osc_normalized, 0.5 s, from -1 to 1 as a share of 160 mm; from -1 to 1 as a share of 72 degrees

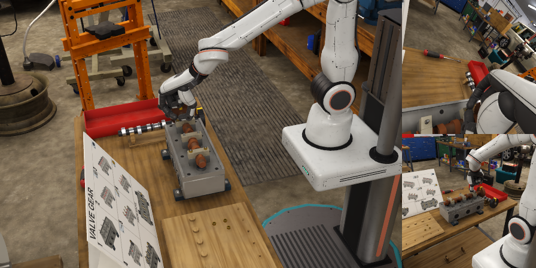R 560 -99 152, -2 0 -100, 76 -65 -1, 0, tips 24 54 155, 26 78 157, 10 64 89, -14 61 80, -31 59 73. Base. Camera 758 1172 958, -17 -81 -56, -97 24 -5

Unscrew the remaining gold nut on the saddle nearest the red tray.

[0.005, 0.000, -0.007, -0.004, 0.001, 0.327, 1.00, 0.000, 0.000, 0.000, 0.000, 0.000, 0.000, 0.000, 0.000, 0.000, 0.000, 0.000, 0.000, 0.000, 0.000, 0.000, 0.000, 0.000, 0.000]
